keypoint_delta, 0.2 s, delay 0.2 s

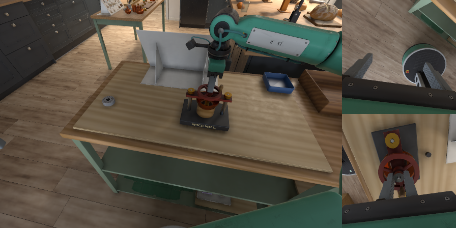R 148 350 477, 0 100 1, 20 -1 98, 21. L -489 334 205, 0 100 0, 98 0 21, 110. Base. Camera 525, 0 72 69, 100 0 0

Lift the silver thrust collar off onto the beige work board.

R509442502505499520497499479 L500500499500500501500500501 B500500500
